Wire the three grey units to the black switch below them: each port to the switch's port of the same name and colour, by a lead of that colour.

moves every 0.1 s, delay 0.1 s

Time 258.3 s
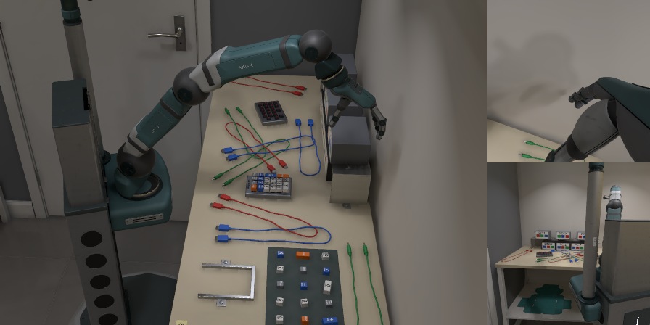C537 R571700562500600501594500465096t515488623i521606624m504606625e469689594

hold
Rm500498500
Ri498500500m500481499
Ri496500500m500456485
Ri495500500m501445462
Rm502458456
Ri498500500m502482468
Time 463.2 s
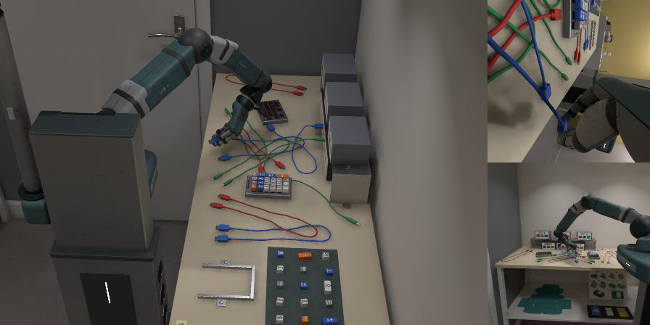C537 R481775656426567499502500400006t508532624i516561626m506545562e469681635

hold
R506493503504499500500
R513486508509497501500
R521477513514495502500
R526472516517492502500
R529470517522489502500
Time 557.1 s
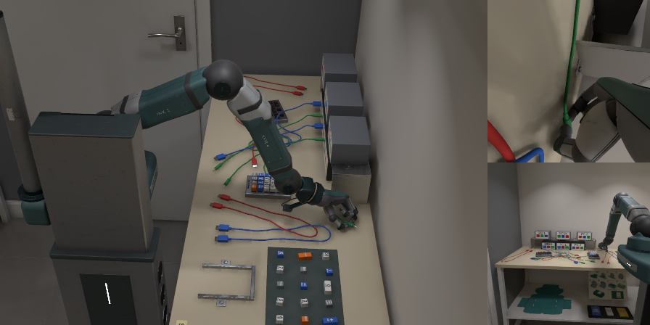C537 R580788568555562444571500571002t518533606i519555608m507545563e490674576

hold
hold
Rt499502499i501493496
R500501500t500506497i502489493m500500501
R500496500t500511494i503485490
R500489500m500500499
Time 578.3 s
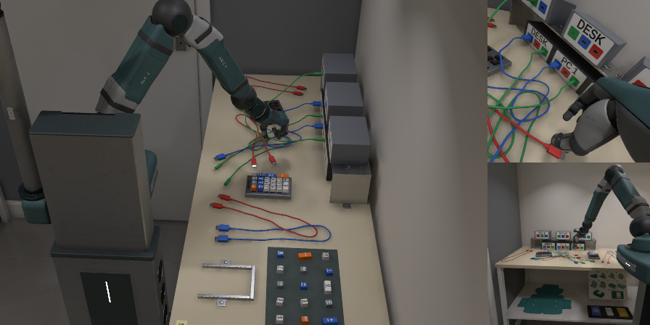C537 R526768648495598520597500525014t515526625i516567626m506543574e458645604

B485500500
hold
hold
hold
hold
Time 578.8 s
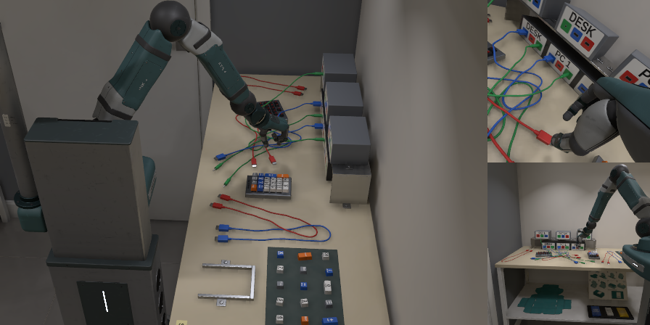C537 R526768643495598520597500525014t515526625i516567626m506543574e457645596

hold
hold
R500506499
R499512498
R499516498
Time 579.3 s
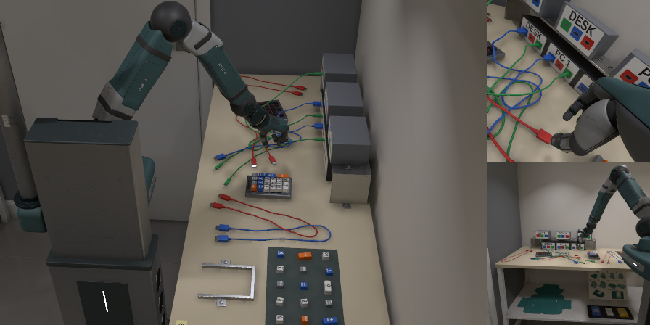C537 R526769643495598520597500525014t515526625i516567626m506543574e458646596

R499515499
R500510499
hold
R500500500
hold
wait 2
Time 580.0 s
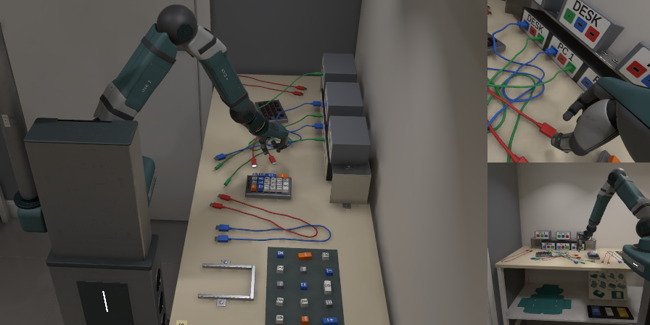C537 R525774642495598520597500525014t515526625i516567626m506543574e461649598

R500509503502503501500
R501517507504505501500
R502520507504504501500
R501518504503502500500
R500516501
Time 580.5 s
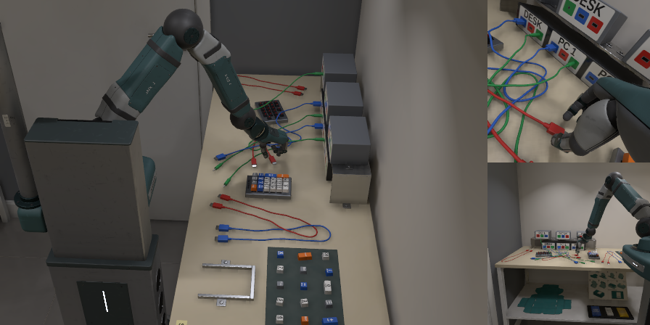C537 R526781645495597524598500521014t515526625i516567626m506543574e465652601

R500514501
R500509500500500500500
hold
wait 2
Rt500507500i500494500
hold
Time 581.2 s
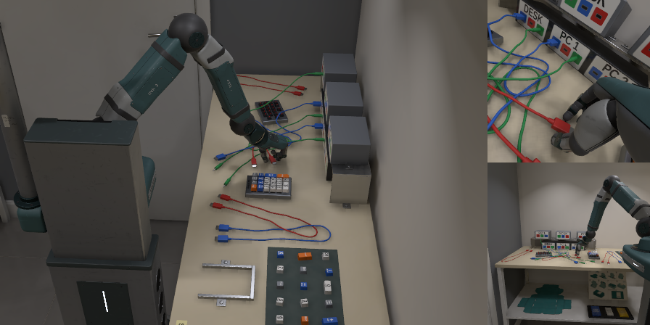C537 R526785645495597525598500520014t516526625i516567626m506543574e467656603

Ri500493500
Rt499507499i500493499
Rt499507499i500493499
Rt499503499i500496500
Rt500511497i501491497m500500499
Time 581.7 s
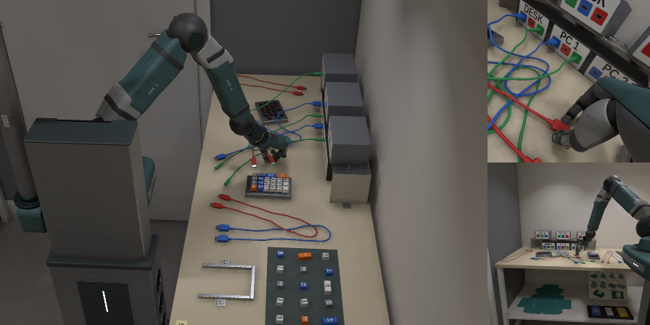C537 R526785645495597525598500520006t516530625i516558626m506544574e467656603

Rt501520493i503483493m500500497
R500501500t502527490i504478489
R501493500t502526490i504479490m500500497
R503483498i504478490m500500497
R510476490500503500500t502518494i501483493m500500497
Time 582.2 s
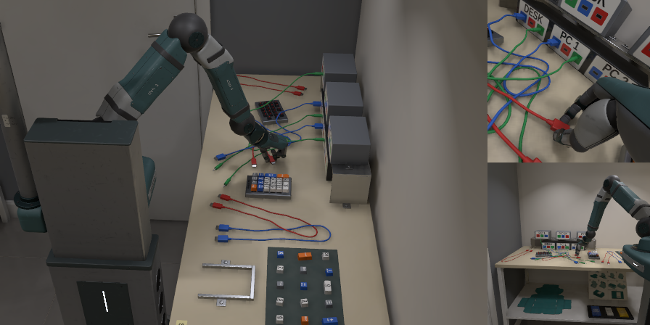C537 R526783645495597525598500520003t515533624i518557625m506544571e466654601

R519478481500506500500t502511497i502490497m500500497
R527493480500506500500i502489497m500500497
R528509484500505500500i501489496m500500497
R521516490500504500500m500500497
R513516494
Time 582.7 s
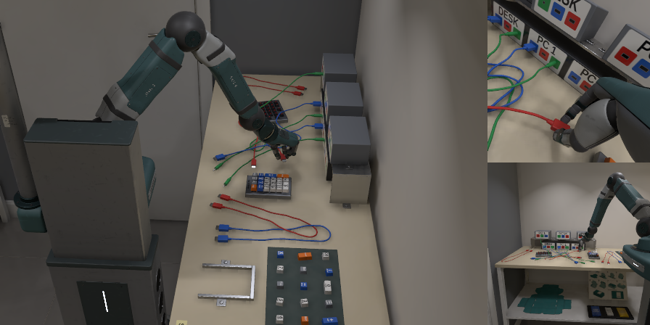C537 R537779637497597526599500512004t516532625i516558626m506544566e469655597

R505514497m500500497
R502513499
R500508499
R500504499
Rt500513496i502488496m500501499
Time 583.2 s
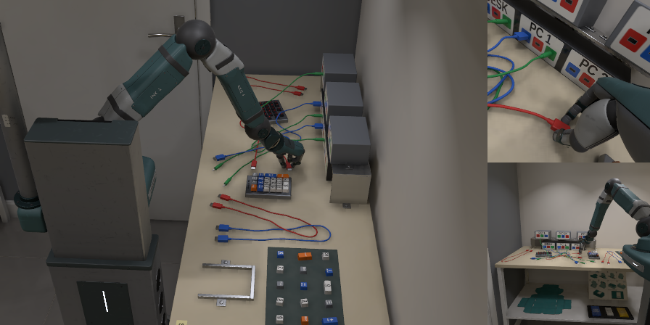C537 R539785637498597526599500511004t516532624i516558625m506544563e472658598

Rt500516495i503485494
R500502500t500517495i503484494
R500502501497496499500t500516495i502485494
R500502501494492498500t500515495i502486495
R500502502490486497500t500513496i502488496
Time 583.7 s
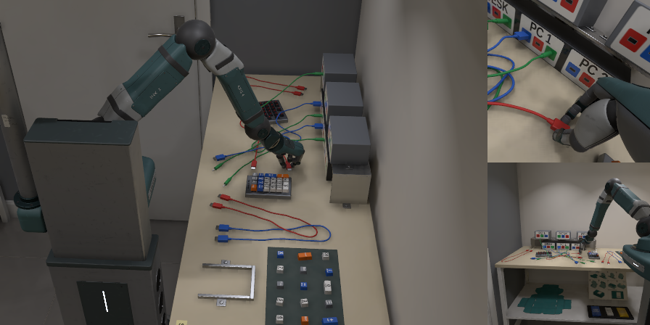C537 R539785637497597524599500512004t516532624i516558625m506545562e472658598

R500502502487482497500t499512497i502489497
R499501503484478495500t498510497i501490496
R498502503483474493500i501490497
R497502503483473491500t499509498i501491497
R497502503483473490500t499508498
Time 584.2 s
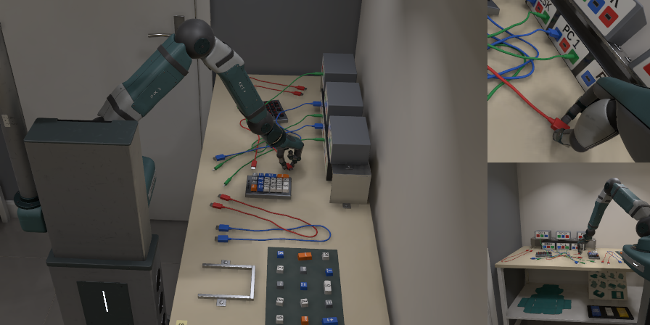C537 R539785637501600501590499544004t516532624i516558626m506545562e472658599

R496503503484473488500
R496504503485474486500t499507498m500500501
R495504502486475484500
R495505500486476482500i502491497
R495505500487477479500
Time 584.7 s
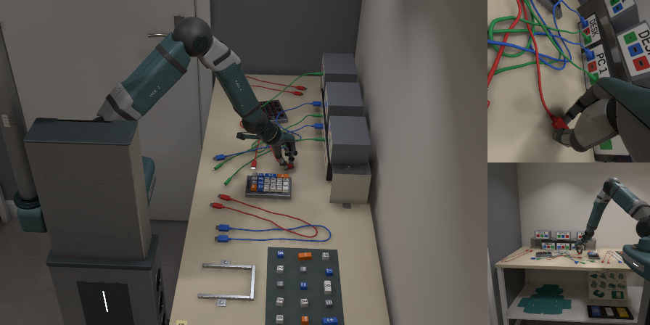C537 R538785637528594480561499579004t516533624i516559626m506545563e470658602

R495505500488478478500
R495506500490482478500m500500501
R495506500492485479500
R496505500494489483500
R498504500495493488500
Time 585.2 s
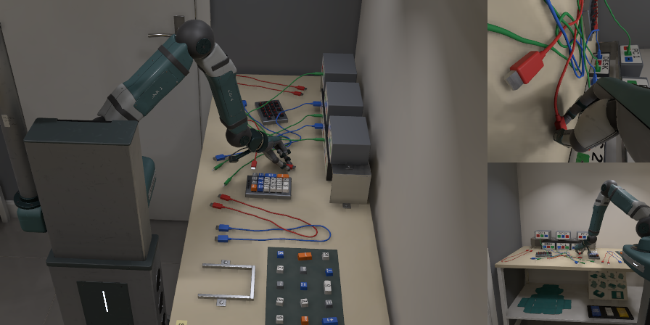C537 R538785637567572480530499595004t515532624i516559626m506545564e472662605

R499503500497496494500
R499502500
hold
R499502500500500500500
hold
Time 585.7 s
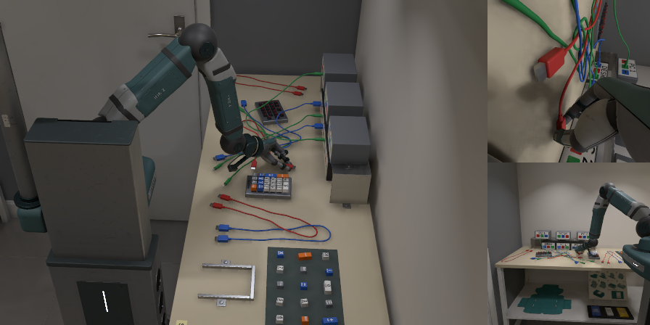C537 R538785637576563482523500597004t515532624i516558626m506545564e473664606

hold
Rt501510498i501489497
R499501500t502517495i503483494m500499501
R500496500t503524491i504476489
R500489500m500500499
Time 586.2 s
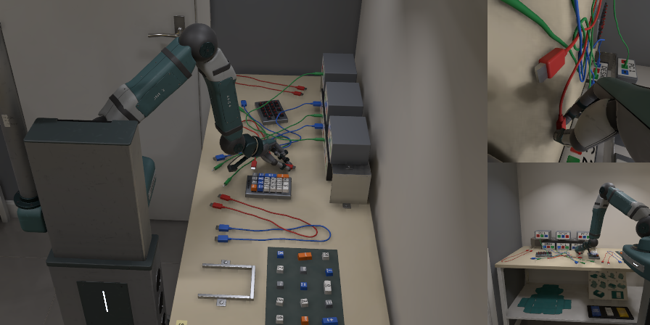C537 R538785637576562482523500597003t515533625i517558626m506544565e473664606

R499482500t502521493i502478491
R499477500t501514496i500485495m500501498
R500479500t502511497i497487495
R500483500t506510497i494487495
R500491500t507511497i500487495
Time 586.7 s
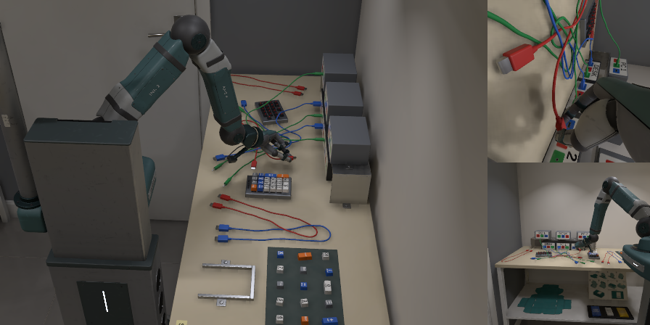C537 R537776637576563482523500597004t513533625i517558626m506545563e469657603

Ri501488496
hold
Rt501513496
hold
R500498501
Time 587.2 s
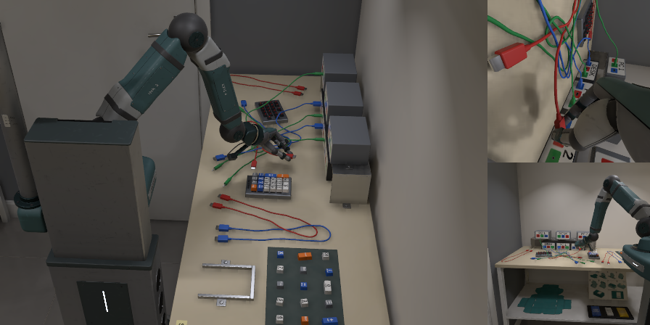C537 R537775637576563482523500597004t518532625i516558626m507545563e467656603

R503492504
R506483507500499501500
R509472512
R511464516500499501500t499512497
R513461523500498502500
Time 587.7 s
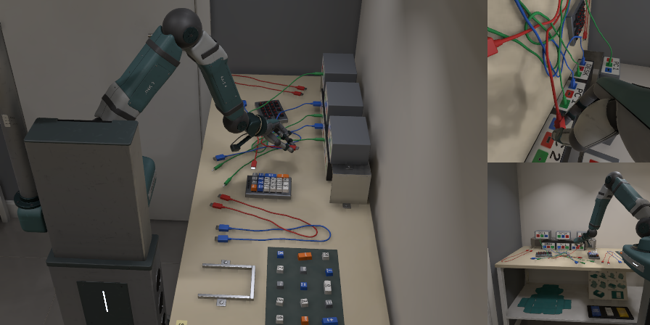C537 R540766641575563483522500597004t518532625i516558626m507545563e464652601

R513465530500497502500
R510476540500495502500
R507487547500494502500
R505494551500494502500
R504496551500494502500
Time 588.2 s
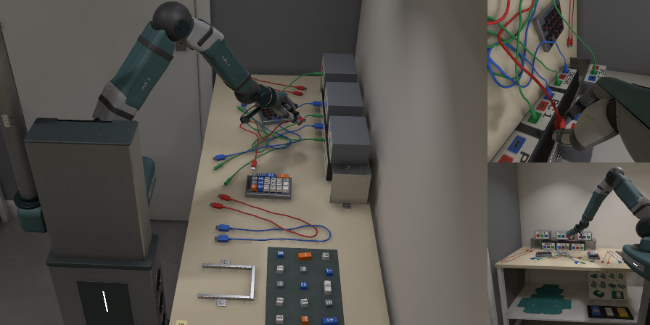C537 R546753662574566488514501599004t516532625i516558626m507545563e459650604

R503499552500494502500t502515495i503486494
R504503551499494502500t502517494i503483493
R505512549500495502500t502520493i503481492
R506520547500496502500t502522492i503480491
R506526545500496501500t502524491i504478490
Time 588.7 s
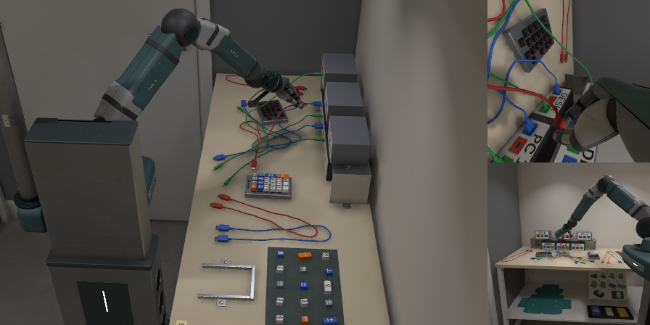C537 R549757687572569494505503600004t516532625i516557625m507545563e463661616

R506528543500496501500t503525491i505477490
R507529542500496501500
R508529541500497501500
R513530537
R517528531
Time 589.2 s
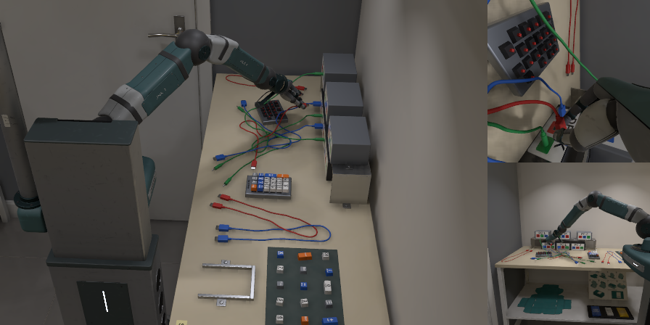C537 R554771706571571497500504600004t515533625i516557625m507545563e468677626

R517523523
R514516516
R507508508
hold
R500500500t503522492i504479491
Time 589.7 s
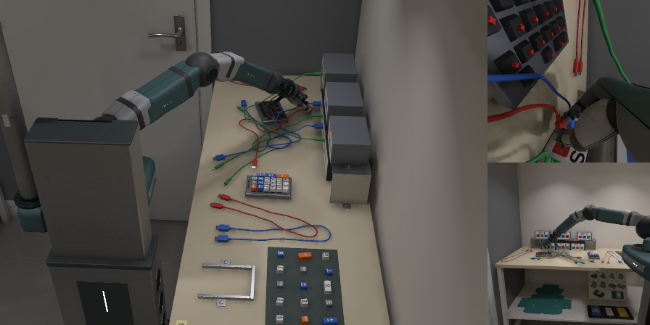C537 R560779715571571498500504600004t515533625i516557625m507545563e472697631

Rt503515495i503486495
R501500500t502512496i502489496
R504499500504503501500
R507499499507506503500
R509500498507506503500
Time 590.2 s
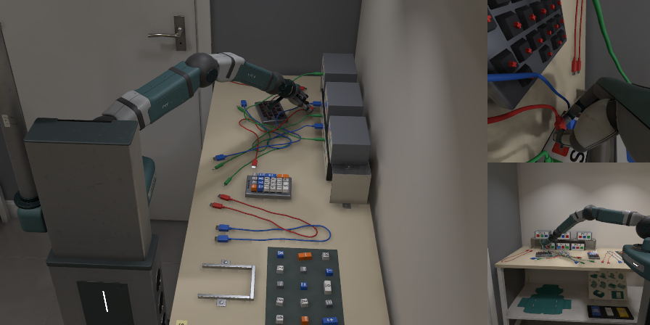C537 R561779715570571498502500600005t516532625i516557625m507545563e472697631

R509500498505505502500
R506501499503503501500
hold
hold
R500499500
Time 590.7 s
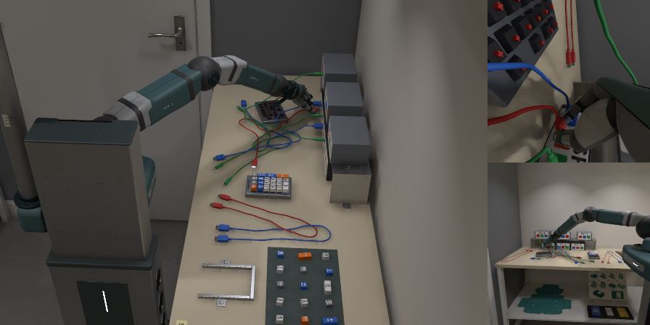C537 R564780714568573499508494599005t515532625i516557625m507545563e473700630

hold
R502499500501501500500
R503499500501501501500
R504499499
R504499499500501500500
R504500499t503514496
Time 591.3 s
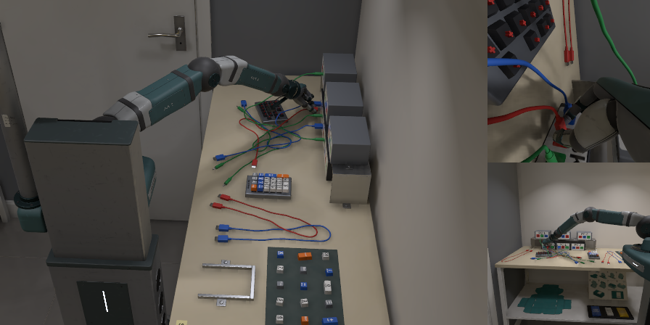C537 R565779714567574499509493599005t515531625i516557625m507545563e474700630

R504500500
R504500499
R504500499t502515496
Rt501517495i502486495
R503501499t501519494i503483494
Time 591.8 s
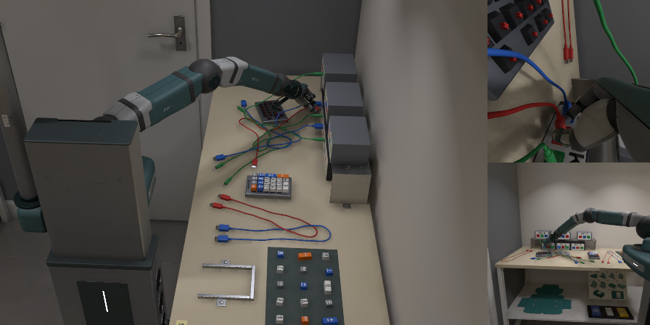C537 R566779714568574499510493599004t518532625i516558625m507545563e474702630

Rt501521493i503481492
Rt501522492i504478491
Rt501524491i504476489
hold
Rt501528489i505472487
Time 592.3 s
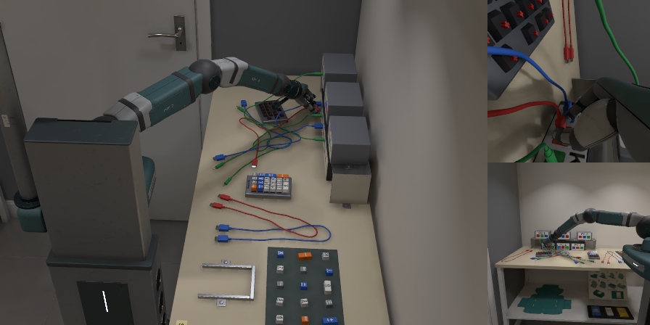C537 R566779714568574498510493599003t518533625i516558626m507545563e474702630

Rt502534484i506467482
R503500499t502535483i506466481
R504500497500501500500t502535483
R506500496i507465480
R508500495
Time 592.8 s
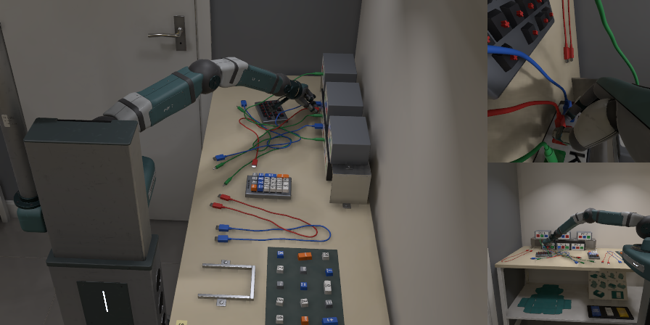C537 R567779714567574498510493599002t518534624i516558626m507545563e474702630

R509501495500501500500
hold
Rt496533484
R505501498
R505501498
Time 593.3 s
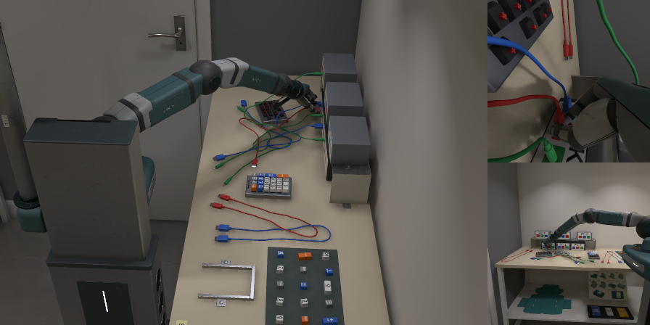C537 R568779713567574498511493599001t524535624i516557625m507545563e475702630

Rt493532484
hold
hold
Rt492532485
hold
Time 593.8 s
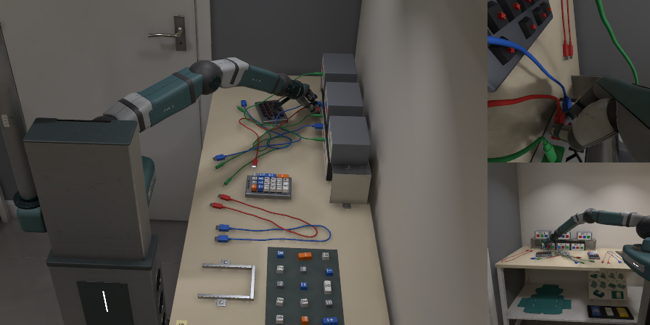C537 R568779713567574498511493599001t524535624i516558626m507545563e475702630

hold
R505502498t491532485
hold
Rt490532485i507464479
hold
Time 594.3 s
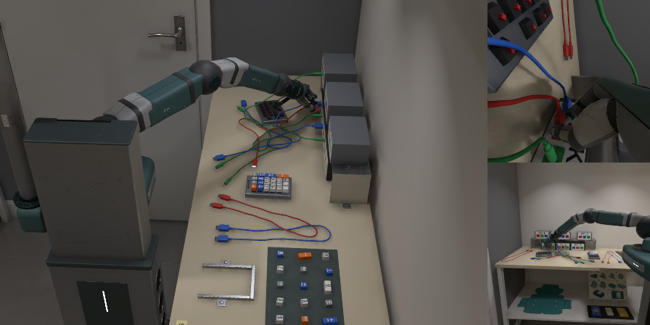C537 R568779713567574498511493599002t521534624i516558626m507545563e475702630

hold
Rt502534484
Rt504532485i506465480
R502499501t505529488i505468483
R498499504t505527489i505470484
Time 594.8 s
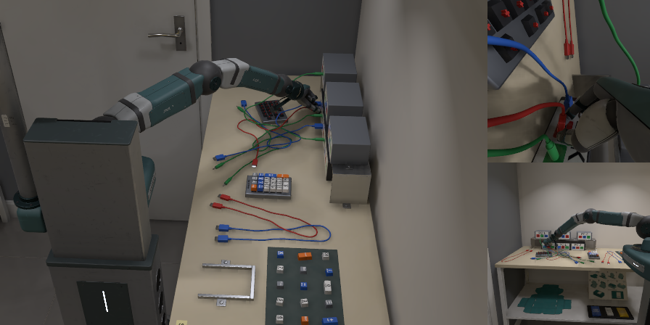C537 R568779713567574498511493599002t510534624i517557626m507545563e475703629

R495499504500499500500t505526490i505472486
R495499504t506525490i504473486
R494500502500499499500t509524491i504475488
R493500501t510517495i503482493
R493500501500499500500t511511498i501489496
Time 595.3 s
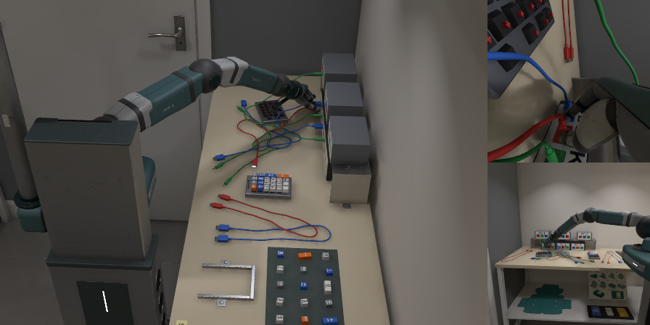C537 R566779714568574499510493599001t506534623i518556625m507545563e474701630

R494500501i500489496
R496500501t509512497
R499499500i501489496
hold
hold
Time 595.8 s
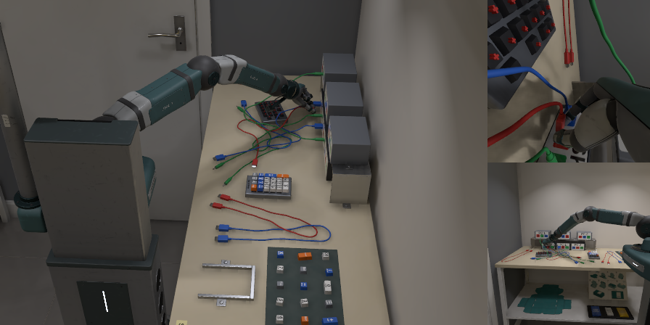C537 R564779714567574499509493599005t515531625i516557625m507545563e473699630

R490497500500499500500
R480492500500498500500
R471480502500497499500
R468471503499495499500t502515496
R467462503498495499500
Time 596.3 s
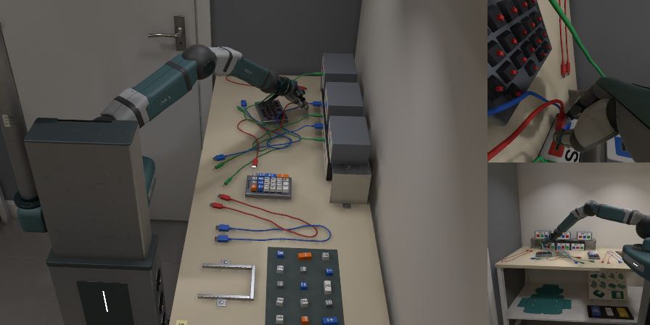C537 R555774715568573502505493600005t515531625i516557625m507545563e470691630

R468458503498494498500t503517495i502486495
R468456503498494498500t503520493i502483493
R468456504498494498500t504522493i503481492
R469456504498495498500t504524492i504479491
R469456504498494498500t505526490i505477489
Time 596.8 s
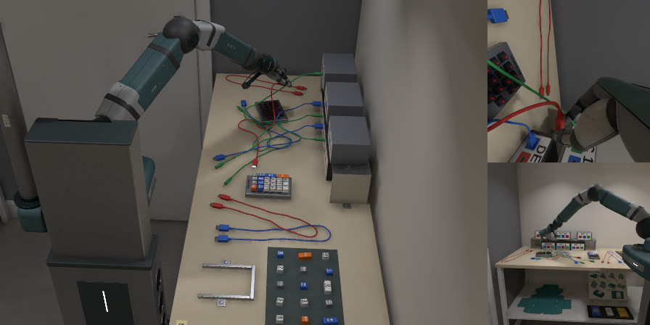C537 R539752717571571507495496600004t515532625i516557625m507545563e460669627

R469456504498494498500
R468456503499494498500
R468456503499494498500
R469457506499494498500
R474463517499494499500
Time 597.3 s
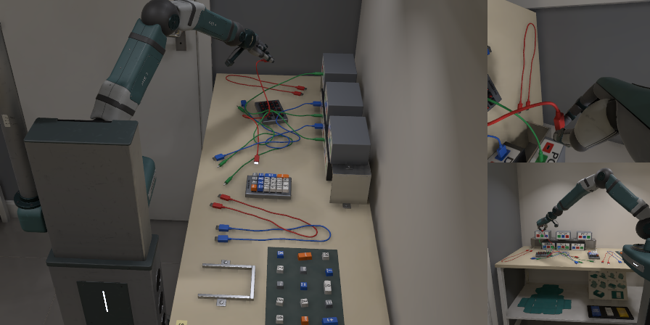C537 R521727719573567514483499598004t515532625i516557625m507545563e446651619

R482473529499494499500
R495493538499496500500
R507513539499498500500
R517532527500500500500
R522543513501502499500
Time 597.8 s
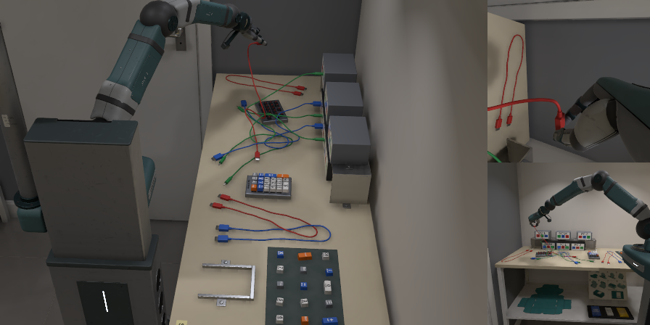C537 R519725734572567517477501597004t515532625i516557625m507545563e447657625

R525547503501503500500
R525548502500503500500
R524548502500503500500t504522492i504480492
R524549502t503520493i503483493
R525548501501503499500t503518494i502484494
